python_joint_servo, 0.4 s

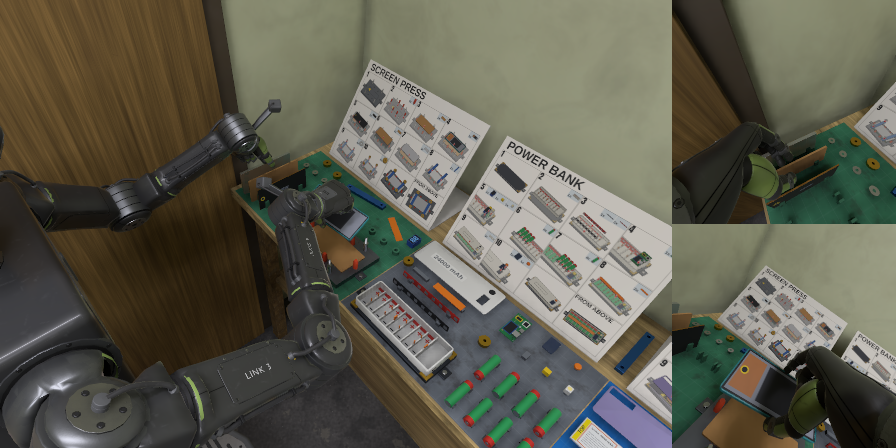R joints 60 3 -72 73 7 -61 70, 630 89 115, 35 14 -93, 93 10 36, 47, tips 15 4 124, 15 88 125, 6 45 63, -10 42 56, -22 42 51. L joints 40 23 -21 89 -3 -100 101, 610 326 132, 44 -13 -89, -14 -99 8, 15, tips 15 -32 125, 23 -62 126, 7 -61 125, -10 -40 66, -21 -39 59. Torso joints 459. Base. Camera 116 -487 862, 47 52 -72, 75 -66 1
right.servo_j([1.045, 0.059, -1.249, 1.279, 0.117, -1.069, 1.217])
right.gripper.move(0.047)
right.move_thumb(0.015, 0.004, 0.124)
right.move_index(0.015, 0.088, 0.125)
right.move_middle(0.006, 0.045, 0.063)
right.move_ring(-0.010, 0.042, 0.056)
right.move_little(-0.022, 0.042, 0.051)
left.servo_j([0.701, 0.403, -0.372, 1.553, -0.051, -1.741, 1.757])
left.gripper.move(0.015)
left.move_thumb(0.015, -0.032, 0.125)
left.move_index(0.023, -0.062, 0.126)
left.move_middle(0.007, -0.061, 0.125)
left.move_ring(-0.010, -0.040, 0.066)
left.move_little(-0.021, -0.039, 0.059)
torso.move(0.459)
base.move(0.000, 0.000, 0.000)

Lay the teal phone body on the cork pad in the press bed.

right.servo_j([1.122, -0.038, -1.226, 1.103, 0.372, -1.286, 1.127])
right.gripper.move(0.032)
right.move_thumb(0.016, 0.019, 0.124)
right.move_index(0.016, 0.074, 0.125)
right.move_ring(-0.011, 0.043, 0.056)
left.servo_j([0.631, 0.402, -0.404, 1.529, -0.167, -1.698, 1.858])
left.gripper.move(0.014)
left.move_little(-0.021, -0.040, 0.059)
